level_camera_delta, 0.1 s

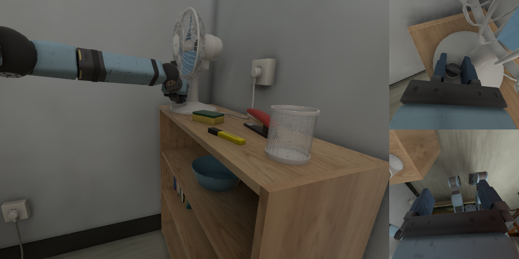R 272 -122 60, 0 100 0, 35 0 -93, 94. L -60 88 835, 18 52 84, 98 0 -21, 32. Camera 950, 1 27 96, 100 -3 0

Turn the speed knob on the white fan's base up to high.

R500500501 L500500500500518500493
